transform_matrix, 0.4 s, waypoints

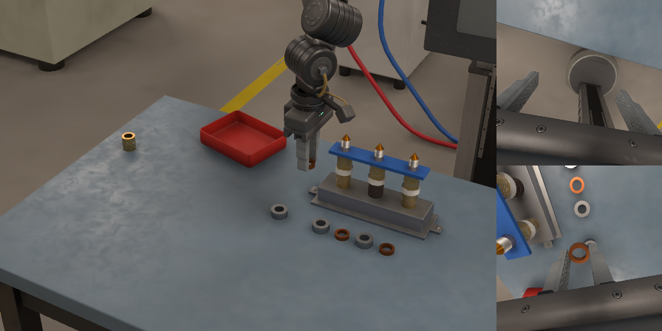R 632 -241 992, -1 0 -100, 100 -6 -1, 28. L 346 215 1117, 0 0 -100, 0 -100 0, 110. Base. Camera 1846 272 1851, -74 -39 -55, -46 89 -1
right matrix: 0.059 0.998 -0.008 0.632 0.998 -0.059 0.004 -0.241 0.004 -0.008 -1.000 0.992; gripper: 0.028
left matrix: 1.000 0.001 0.000 0.346 0.001 -1.000 0.001 0.215 0.000 -0.001 -1.000 1.117; gripper: 0.110
base: 0.000 0.000 0.000

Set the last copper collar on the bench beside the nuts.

right matrix: 0.067 0.998 -0.001 0.646 0.998 -0.067 0.000 -0.247 0.000 -0.001 -1.000 0.899; gripper: 0.020
